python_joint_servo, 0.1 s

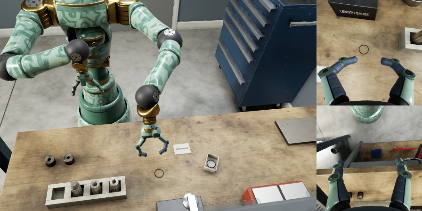R joints 84 18 -69 106 84 -110 -5, 357 6 969, 0 0 -100, 0 100 0, 83, tips 0 -50 96, 0 49 97. L joints 98 34 -97 65 -112 53 -47, 627 198 959, 64 3 -77, 5 -100 0, 35, tips 0 23 85, 0 -23 85. Torso joints 340. Camera 987 134 1585, -66 13 -74, 15 99 4
right.servo_j([1.463, 0.315, -1.198, 1.856, 1.461, -1.919, -0.085])
right.gripper.move(0.083)
right.move_thumb(0.000, -0.050, 0.096)
right.move_index(0.000, 0.049, 0.097)
left.servo_j([1.702, 0.589, -1.688, 1.127, -1.961, 0.933, -0.813])
left.gripper.move(0.035)
left.move_thumb(0.000, 0.023, 0.085)
left.move_index(0.000, -0.023, 0.085)
torso.move(0.340)

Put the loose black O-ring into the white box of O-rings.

right.servo_j([1.462, 0.315, -1.199, 1.855, 1.460, -1.918, -0.086])
left.servo_j([1.698, 0.589, -1.689, 1.124, -1.961, 0.929, -0.814])
left.move_thumb(0.000, 0.023, 0.084)
left.move_index(0.000, -0.022, 0.085)
